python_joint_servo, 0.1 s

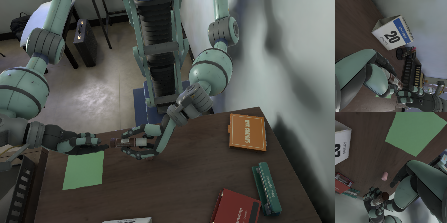R joints 54 27 -21 47 88 -97 106, 659 -221 137, 13 99 1, -18 4 -98, 22, tips 15 21 124, 15 72 125, 6 43 74, -10 40 66. L joints 49 1 -40 58 77 -45 72, 667 -151 136, -12 -99 1, -76 10 64, 16, tips 15 -31 124, 24 -62 126, 6 -62 125, -10 -42 56. Torso joints 421. Camera 914 -48 598, -57 3 -82, 15 99 -7
right.servo_j([0.947, 0.476, -0.374, 0.826, 1.544, -1.701, 1.847])
right.gripper.move(0.022)
right.move_thumb(0.015, 0.021, 0.124)
right.move_index(0.015, 0.072, 0.125)
right.move_middle(0.006, 0.043, 0.074)
right.move_ring(-0.010, 0.040, 0.066)
left.servo_j([0.848, 0.012, -0.697, 1.019, 1.340, -0.777, 1.256])
left.gripper.move(0.016)
left.move_thumb(0.015, -0.031, 0.124)
left.move_index(0.024, -0.062, 0.126)
left.move_middle(0.006, -0.062, 0.125)
left.move_ring(-0.010, -0.042, 0.056)
torso.move(0.421)

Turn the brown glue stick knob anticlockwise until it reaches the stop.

right.servo_j([0.940, 0.474, -0.375, 0.848, 1.540, -1.694, 1.866])
right.gripper.move(0.018)
right.move_thumb(0.015, 0.026, 0.124)
right.move_index(0.016, 0.068, 0.125)
left.servo_j([0.848, 0.012, -0.696, 1.017, 1.340, -0.778, 1.253])
left.gripper.move(0.001)
left.move_thumb(0.017, -0.051, 0.117)
left.move_index(0.022, -0.050, 0.122)
left.move_middle(0.006, -0.053, 0.121)
